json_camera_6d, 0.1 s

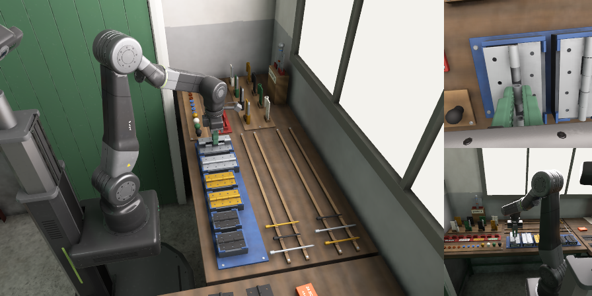R -27 -33 1318, 1 76 65, 18 63 -75, 11. Base. Camera 881, -2 -77 -64
{"arm": {"position": [-0.027, -0.033, 1.318], "rotation": [0.984, -0.121, 0.130, 0.178, 0.634, -0.752], "gripper": 0.011}, "base": [0.000, 0.000, 0.000]}

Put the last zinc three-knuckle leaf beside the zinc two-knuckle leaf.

{"arm": {"position": [-0.029, -0.032, 1.318], "rotation": [0.984, -0.120, 0.132, 0.178, 0.635, -0.752], "gripper": 0.000}, "base": [0.000, 0.000, 0.000]}
